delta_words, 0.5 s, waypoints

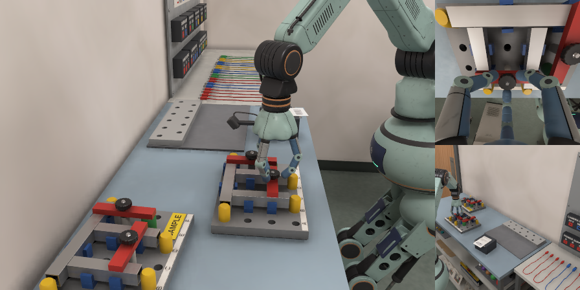R 123 430 810, 1 100 -1, 60 0 80, 37, tips 0 -27 147, 23 12 146, -23 12 146. Base. Camera 1370, 0 41 91, 100 0 0

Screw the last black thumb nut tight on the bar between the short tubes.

R right 0 ccw 35 open 1t500500500i501501500m500501500 B500500500
